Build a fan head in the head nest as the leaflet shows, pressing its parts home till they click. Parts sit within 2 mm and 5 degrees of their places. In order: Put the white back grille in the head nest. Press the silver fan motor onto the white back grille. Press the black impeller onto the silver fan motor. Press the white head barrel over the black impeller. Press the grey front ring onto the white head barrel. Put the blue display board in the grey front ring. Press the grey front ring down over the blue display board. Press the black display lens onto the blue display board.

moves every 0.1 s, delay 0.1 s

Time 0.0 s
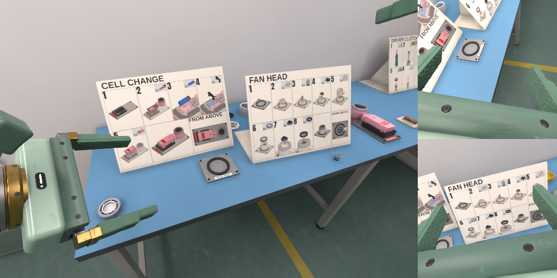C540 R583511345489539591599492515110e628551287 L474559299565546561548537421110e383568233 E474540

hold
E490502
E466507
E438512
E420516
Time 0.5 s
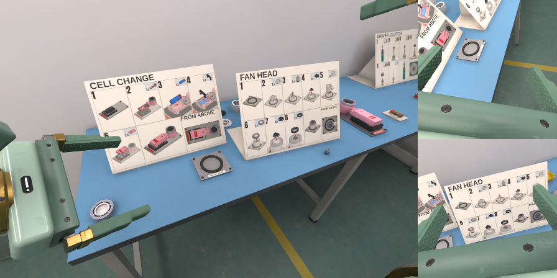C541 R569511353479539590596492526110e620551301 L466559295557546568557537427110e384567220 E467541

E425515
E449510
hold
hold
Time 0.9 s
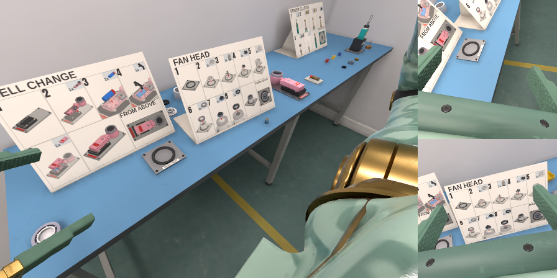C544 R535510367456539581586492550110e598550329 L451558284538546580574537444110e390566190 E453544

hold
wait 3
R500499499 L500499500
R501494499e500496500 L501494499e501495499
R502486498e500489500 L501486498e503487497
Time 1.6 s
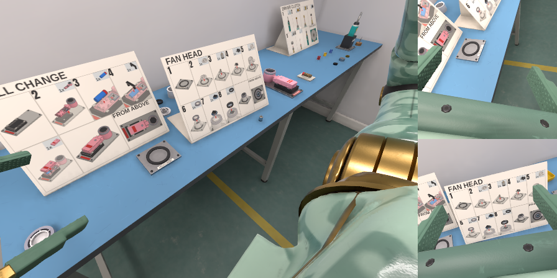C544 R534509367456539581586492551110e597549331 L450558284537546581574537444110e390566189 E452544

R502479498e501481499 L502479498501500501500e505480496
R501474498e502475498 L501474499e505476497
R501474499e503475498 L500474500e505476498
R500477500e503478498 L500478500e505478497
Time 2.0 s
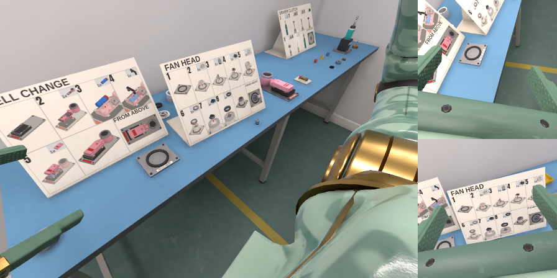C544 R532508369456539581586492551110e594548333 L448556286537545581574538445110e389565190 E452544

R499480500e503480497 L500480500e505479496
R499481500e503481497 L500481500e505479495
R499482500e502482497 L500482500e505480495
R499486501e502486497 L499487500499500499500e506483493
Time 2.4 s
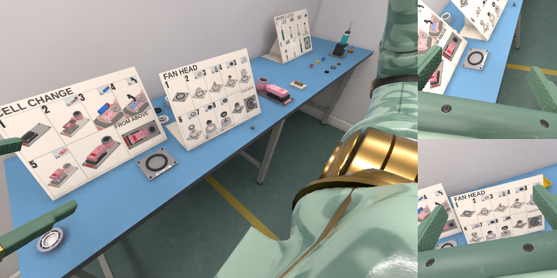C544 R529508372456539581586492551110e593547334 L445556288537545581574538445110e389565191 E452544

R499494501 L499494500
R499499500
hold
hold
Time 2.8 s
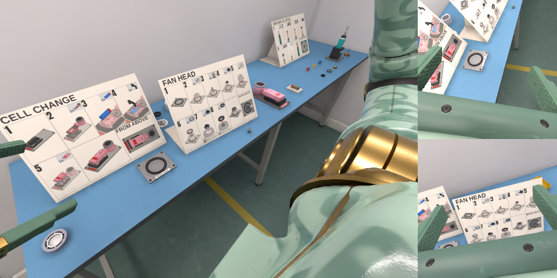C544 R527510374456539581586492551110e591549335 L443559290538546580574537444110e389566191 E452544

hold
hold
R500500500 L500499500
R498501500500499500500
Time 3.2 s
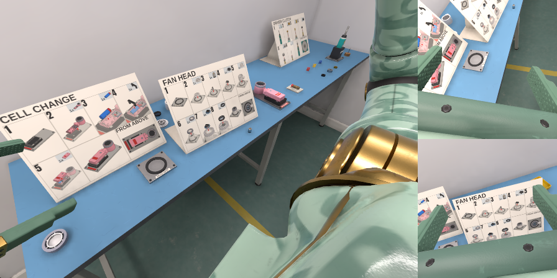C544 R527510374456539581586492551110e591549335 L443558290537546581574537444110e388566191 E452544

R496503501499498499500
R495505501498497498500
R493506502498496498500e496503503
R490508503497495498500e495504504
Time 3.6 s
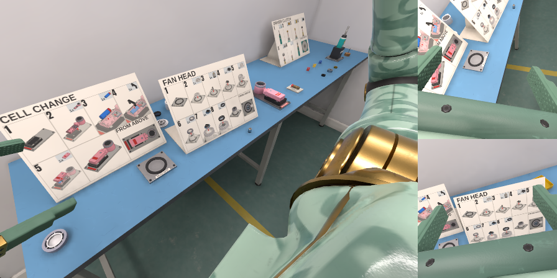C544 R525512374454541579584491554110e591550336 L443558290537546581574537444110e389566191 E452544

R487510503497494497500e495504504
R485512502497493496500e495504504
R483513502496492496500e493502505
R481514502495490496500e493502505
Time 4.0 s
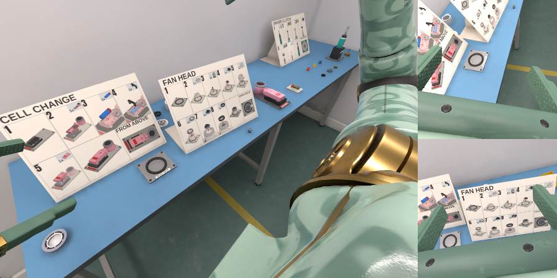C544 R520516376450546573579490560110e589550337 L443558290537546581574537444110e389566191 E452544

R479515502495489496500e493503505
R477517500496489496500e490503506
R475517499496488496500e489504507
R473517498496487496500e488500507
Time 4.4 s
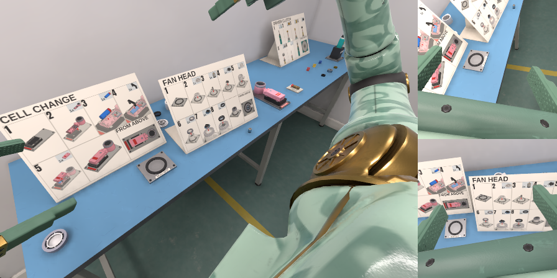C544 R509524376442556560567490574110e584551340 L443558290537546581574537444110e389566191 E452544

R471518497495486495500e488501508
R471518495495486495500e487499508
R471518493496486496500e487497507
R471517492496486496500e488498507
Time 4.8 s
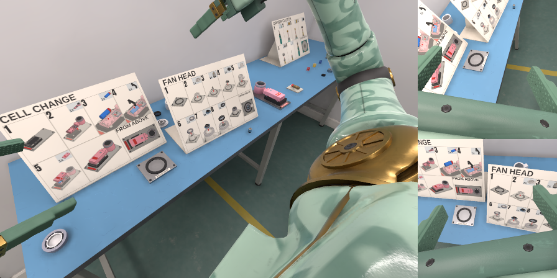C544 R497533375437565543549491587110e579550343 L443558290537546581574537444110e389566191 E452544

R471517492496486496500e488496507
R471517492496486496500e487495507
R473517491497487496500e486493507
R475517490497487496500e488491506
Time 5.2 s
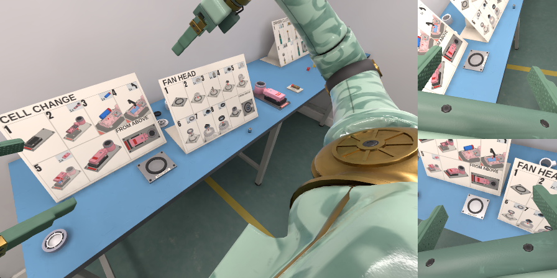C544 R485541372435571525530494595110e573548346 L443558290537546581574537444110e389566191 E452544

R478516491497488496500e489490505
R480515493497490496500e489489505
R482514494498491496500e491488504
R485514495498491496500e493486503
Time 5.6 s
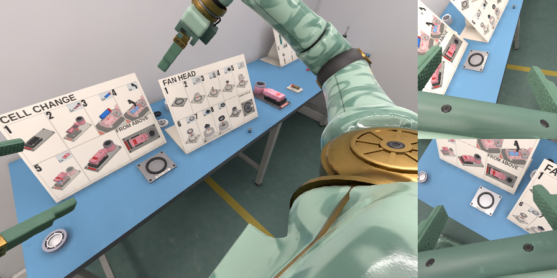C544 R476547369437576512515497599110e569545348 L443558290537546581574537444110e389566191 E452544

R488513496498492496500e494486502
R490512498499494496500e494488502
R492511500499496496500e493487502
R495511503499496497500e496487501
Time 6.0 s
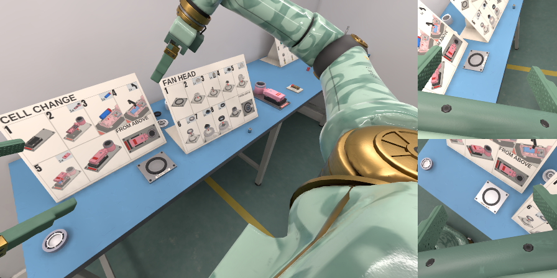C544 R470554367441580503503499600110e566539349 L443558290537546581574537444110e389566191 E452544

R497510504499497497500e498487500
R499509505500498497500e499488500
R500507505500499498500e499489500
R502506506500499498500e500490499 Le500500499
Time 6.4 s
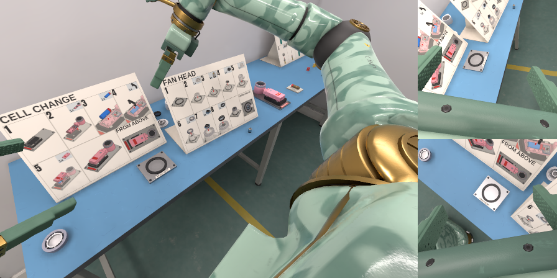C544 R468559369445584499498500600110e564533349 L443558290537546581574537444110e389566191 E452544

R503505506500500498500e499490498
R503504506500500498500e499493499
R503503506e499493499
R503503506500501499500e502494498
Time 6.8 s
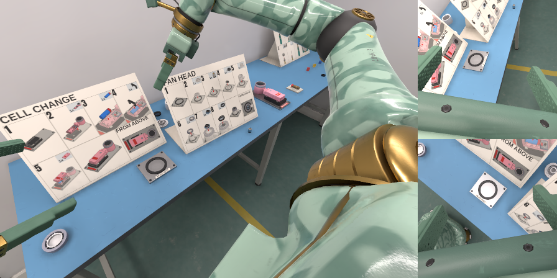C544 R469561372448585498497500600110e564529349 L443558290537546581574537444110e389566191 E452544

R503502504e501496499
R502501503e501497499
hold
hold
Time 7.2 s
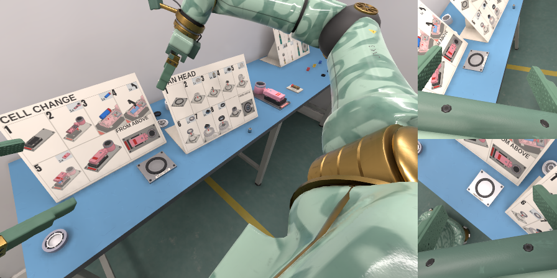C544 R470562374448585499498500600110e565528348 L443558290537546581574537444110e389566191 E452544

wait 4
R501499499
hold
hold
hold
B500499501
B499495503
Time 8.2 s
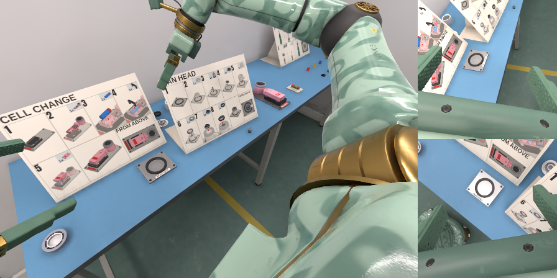C544 R470562374448585499498500600110e565528348 L443558290537546581574537444110e389566191 E452544

B498491506
B497488509
B497484512
B497480515
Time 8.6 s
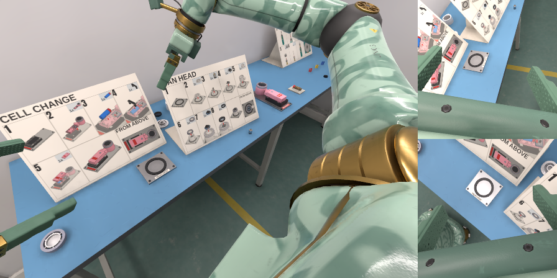C544 R470562374448585499498500600110e565528348 L443558290537546581574537444110e389566191 E452544

B496477517
B495473520
B494469522
B494467524
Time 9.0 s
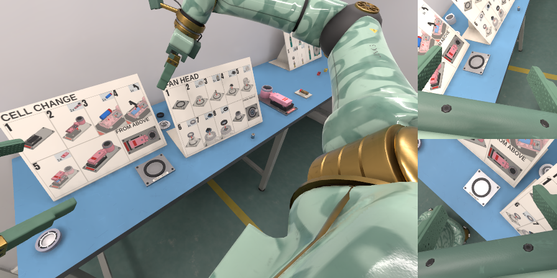C544 R470562374448586499498500600110e565528348 L443558290538546581574537444110e389566191 E452544

B493464527
B493461528
B492458531
B492456533
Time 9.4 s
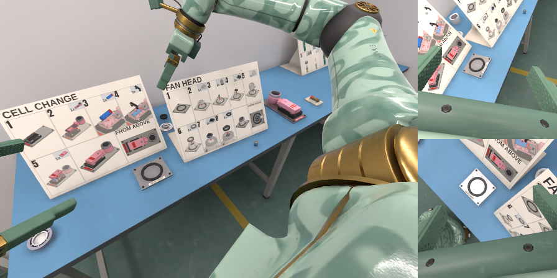C544 R470562374448585499498500600110e565528350 L443558290538546581574537444110e391566191 E452544

B492453534
R500500500 B492452535
B491450537
B491449537
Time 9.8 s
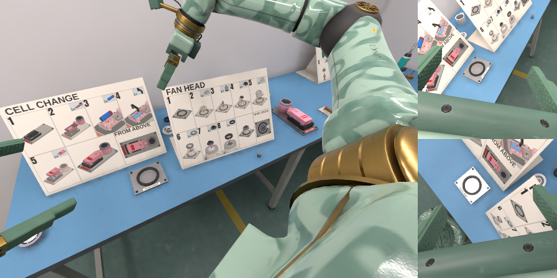C544 R470562374448585499498500600110e565528350 L443558290537546581574537444110e391566191 E452544

B491447538
B491447538
B491447538
B491447539
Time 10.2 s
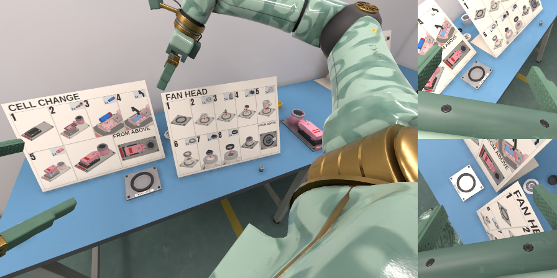C544 R470562374448585499498500600110e564528348 L443558290537546581574537444110e388566191 E452544

B491448539
B491448538
B491447538
B491449537
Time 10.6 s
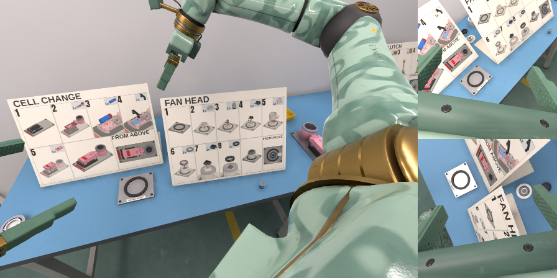C544 R470562374448585499498500600110e565528351 L443558290537546581574537444110e391566191 E452544

B491450537
B492452535
B492453534
B492456532
